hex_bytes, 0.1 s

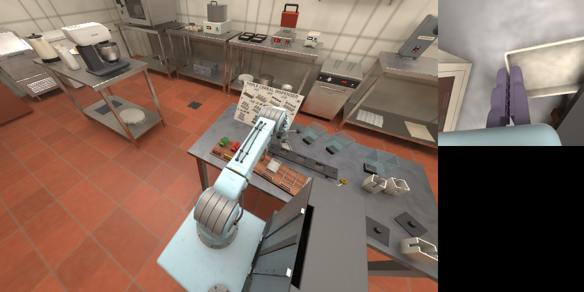R 458 756 691, 42 91 1, 3 0 -100, 2. Base. Camera 778, 0 76 65, 100 0 0

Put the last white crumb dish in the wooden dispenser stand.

80E7ED80C800800800FFF800800800
